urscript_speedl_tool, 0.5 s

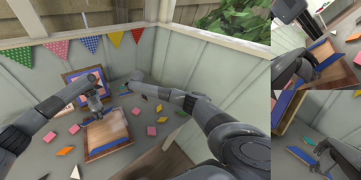R -43 579 610, 0 100 0, -35 0 94, 39, tips 17 19 123, 26 74 124, 6 74 124, -13 41 66. L -231 550 344, 0 100 -1, -59 1 81, 21, tips 17 -28 124, 25 -65 125, 6 -65 125, -13 -41 61. Base. Camera 625, 0 69 72, 100 0 0

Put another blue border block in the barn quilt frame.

speedl(in_tool([0.000, 0.000, 0.000, 0.00, 0.00, 0.00]), a=5) # right
rq_move(150) # right
set_thumb([0.000, 0.000, 0.000]) # right
set_index([0.000, 0.000, 0.000]) # right
set_middle([0.000, 0.000, 0.000]) # right
set_ring([0.000, 0.000, 0.000]) # right
speedl(in_tool([-0.056, 0.017, 0.016, 0.00, -0.01, 0.46]), a=5) # left
rq_move(240) # left
set_thumb([0.000, 0.000, 0.000]) # left
set_index([0.000, 0.000, 0.000]) # left
set_middle([0.000, 0.000, 0.000]) # left
set_ring([0.000, 0.000, 0.000]) # left
set_base([0.000, 0.000, 0.000])
